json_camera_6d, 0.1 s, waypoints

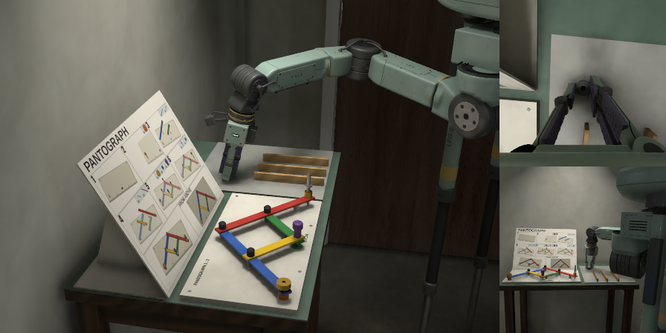R -57 12 1592, -23 87 43, 12 -42 90, 23. Base. Camera 706, 0 -91 -42
{"arm": {"position": [-0.057, 0.012, 1.592], "rotation": [-0.966, -0.257, 0.012, 0.122, -0.416, 0.901], "gripper": 0.023}, "base": [0.000, 0.000, 0.000]}

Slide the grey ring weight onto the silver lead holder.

{"arm": {"position": [-0.054, -0.005, 1.582], "rotation": [-0.966, -0.257, 0.012, 0.122, -0.416, 0.901], "gripper": 0.000}, "base": [0.000, 0.000, 0.000]}
